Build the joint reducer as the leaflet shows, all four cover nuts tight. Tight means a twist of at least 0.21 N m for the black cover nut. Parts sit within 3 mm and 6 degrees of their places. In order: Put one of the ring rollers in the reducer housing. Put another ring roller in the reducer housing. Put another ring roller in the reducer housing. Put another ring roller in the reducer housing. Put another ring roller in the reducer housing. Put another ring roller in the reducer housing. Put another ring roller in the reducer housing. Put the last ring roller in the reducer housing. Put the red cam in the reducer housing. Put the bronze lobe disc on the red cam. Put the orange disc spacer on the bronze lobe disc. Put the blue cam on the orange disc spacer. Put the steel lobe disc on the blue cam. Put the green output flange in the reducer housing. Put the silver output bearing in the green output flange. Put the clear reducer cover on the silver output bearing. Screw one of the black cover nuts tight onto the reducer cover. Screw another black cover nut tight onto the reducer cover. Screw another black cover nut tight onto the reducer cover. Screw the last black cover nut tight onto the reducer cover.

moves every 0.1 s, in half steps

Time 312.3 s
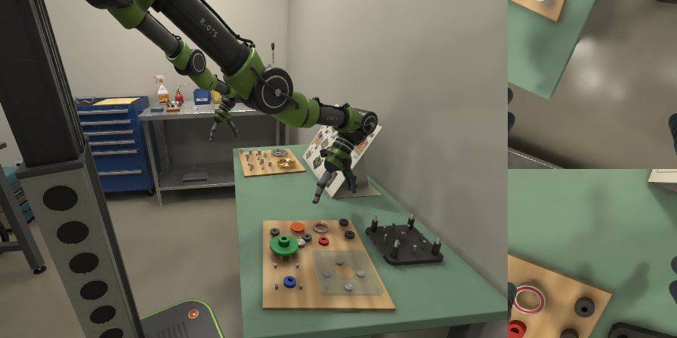C524 R562608439500600500589500546126t500425646i512574647m488574647e506522410 L456609601500600500411500454126t500575645i512426647m488426647e434511543

R498498496 L498496494t500499500i500501500m500501500
R506498498504510494500 L482490501500506500500t500491500i500509500m500509500
R518500499509524485500 L459480511500512500500t500488500i500512500m500512500
R530498496516546475500 L425468523500522500500t500489500i500511500m500511500
R539492491524566464500 L392456536502532500500t500489500i500511500m500511500
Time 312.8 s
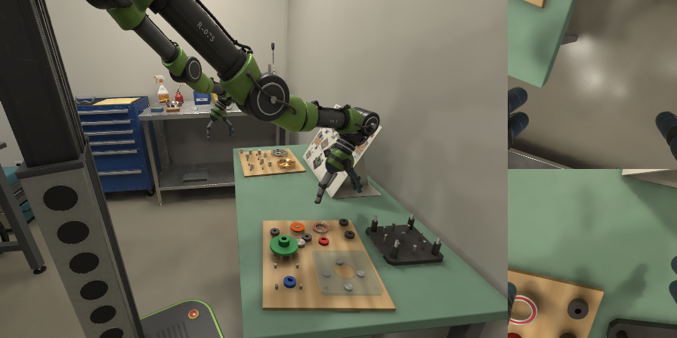C524 R566609440510599504595489530126t500425646i512574647m488574647e503526407 L449606604500600499408500462107t500563646i512439647m488439647e429518540

R543478485529584462500 L371448543502540500500t500489500i500511500m500511500
R537462481536592463500 L359444548500544500500t500489500i500511500m500511500
R524444476540596471500 L355442552500546502500t500489500i500511500m500511500
R508428473546596477500 L355444554500546502500t500489500i500511500m500511500
R490412471551594484500 L357444554502546502500t500489500i500511500m500511500
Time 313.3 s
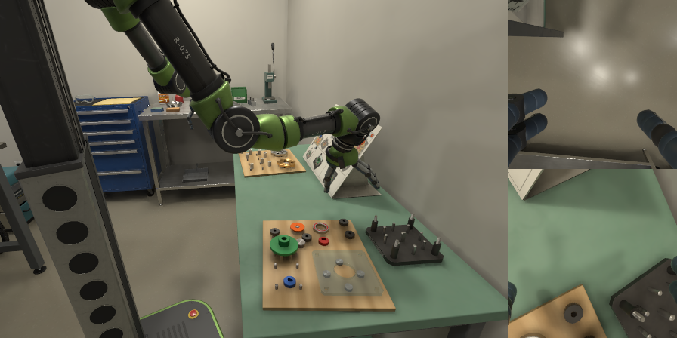C524 R573599436539591513586469460126t500425646i512574647m488574647e487539394 L420595615501600499400501493073t500546646i512456647m488456647e414528534

R472396468556592492500 L357444554502546502500t500489500i500511500m500511500
R462394471554582498500 L357442554502546502500t500489500i500512500m500512500
R460406475548564501500 L355444554502546502500t500488500i500512500m500512500
R467434484534542502500 L357444554500546502500t500488500i500512500m500512500
R481464489520522501500 L357444554502546502500t500487500i500513500m500513500
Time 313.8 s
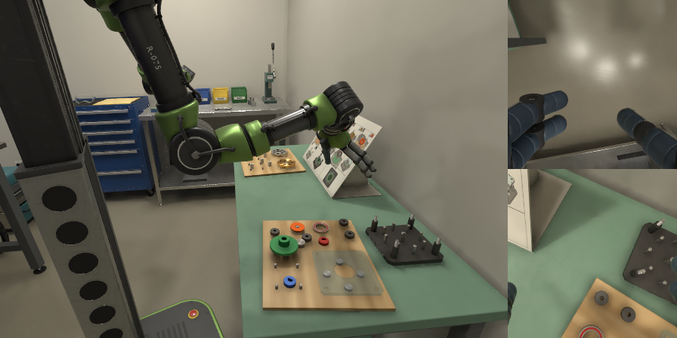C524 R566580431548585521555489417126t500425646i512574647m488574647e468547384 L390584627501600499403501526038t500528646i512473647m488473647e402528536

L359442554502546502500t500496499i500503499m500503499
L359442554502546502500t500487496i500510497m500510497
L371448549502542500500t500497499i500502499m500502499
L394456537502534500500t500488496i500510498m500510498
L427470523502524500500t500501502i500500502m500500502
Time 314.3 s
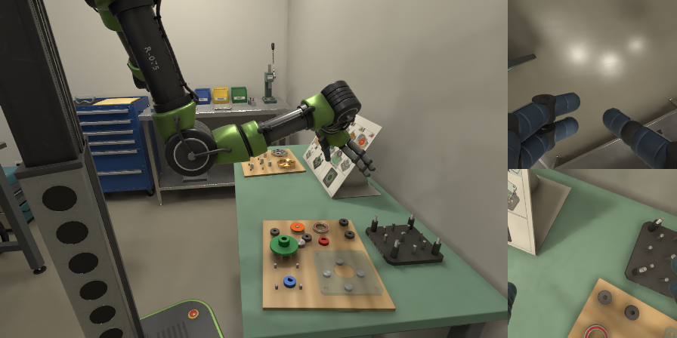C524 R566579431549585522553491416126t500425646i512574647m488574647e466547384 L364574638501600500416501554015t500515643i512483645m488483645e389523543

L461482511t500496500i500503500m500503500
Lt500488496i500510497m500510497
Lt500503501i500499500m500499500
hold
hold
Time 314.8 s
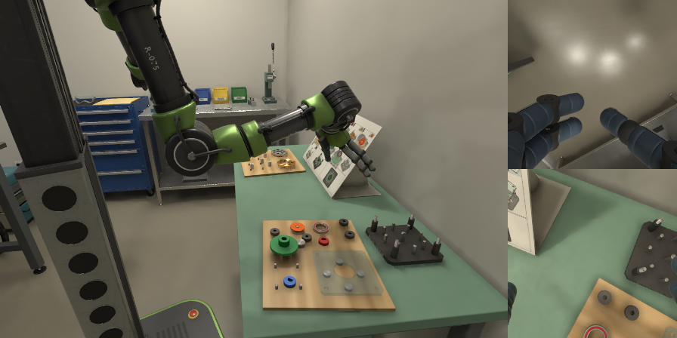C524 R566579431549585522553491416126t500425646i512574647m488574647e466547384 L361572639500600500418500557017t500517645i512483646m488483646e387521544

R498498498 Li500497501m500497501
hold
R498498496 L498498494
R498498494 L500496494
L500496494
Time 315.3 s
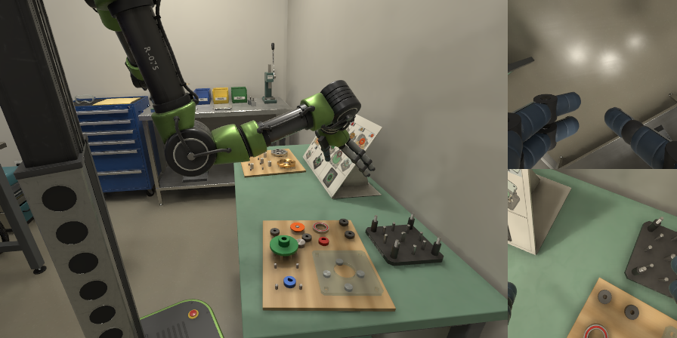C524 R566579431549585522553491416126t500425646i512574647m488574647e466547384 L361572639500600500418500557020t500519645i512482646m488482646e387522543

R498498496
hold
hold
B501496496
B504484485
B508468472
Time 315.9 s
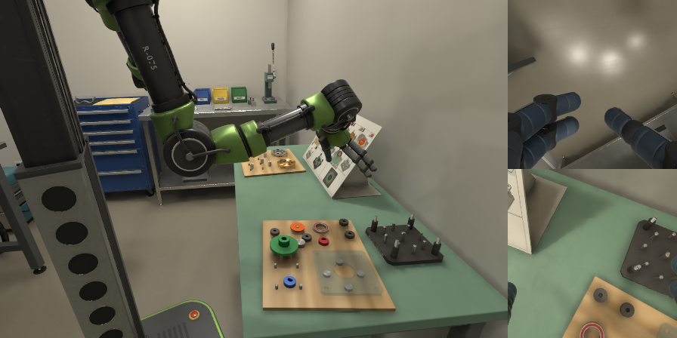C524 R567578427549585520551490415126t500425646i512574647m488574647e467547380 L366573639501600500419501558020t500519645i512482646m488482646e391522541

B511457462
B511453459
B510457463
B508469473
B504486487
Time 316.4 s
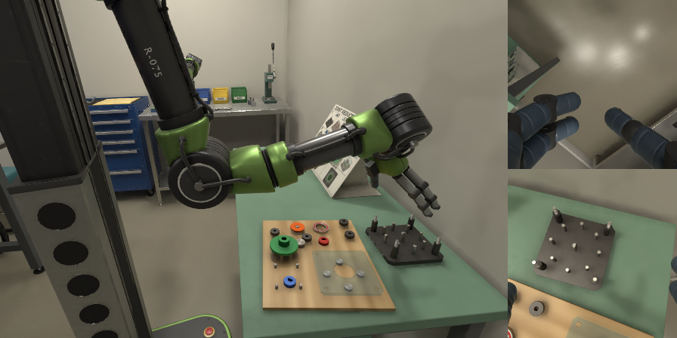C524 R584580384551585515540492409126t500425646i512574647m488574647e476547355 L413570621499600501427499569020t500519645i512482646m488482646e422522524

hold
B499502500
B500500498
B501497497
B501495496
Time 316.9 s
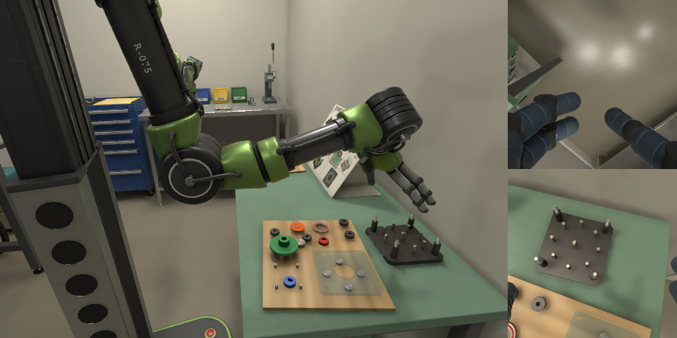C524 R581578386552584513539490408126t500425646i512574647m488574647e476547353 L412574624501600499428501569020t500519645i512482646m488482646e423522524

B502494496
B502494495
B502494495
B501493494
B502493494
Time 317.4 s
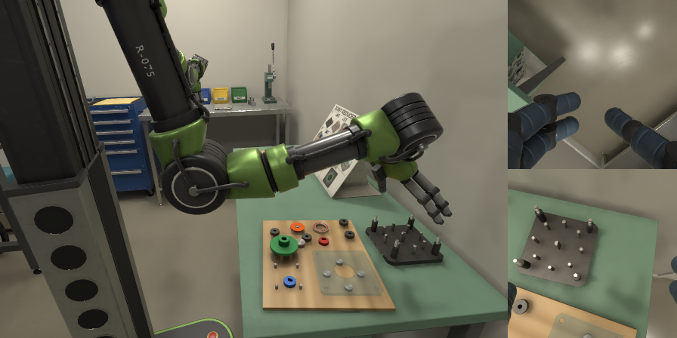C524 R583579378552585512537491407126t500425646i512574647m488574647e477547349 L419572620500600500429500571020t500519645i512482646m488482646e428522521

B502492493
B502491492
B503491491
B503491491
B503490491
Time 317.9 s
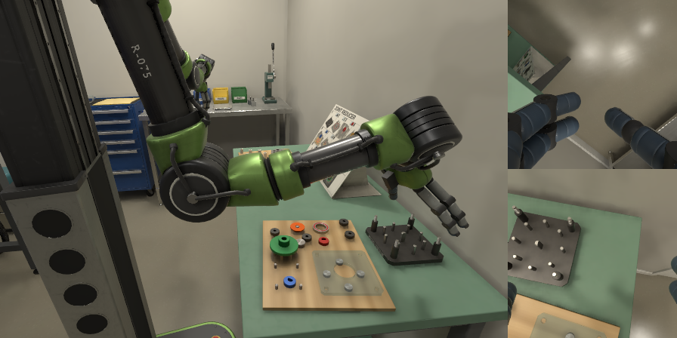C524 R586579368552585511534491406126t500425646i512574647m488574647e478547344 L429572615500600500431500573020t500519645i512482646m488482646e434522516

B502489491
B503490491
B503490491
B503490491
B502489491
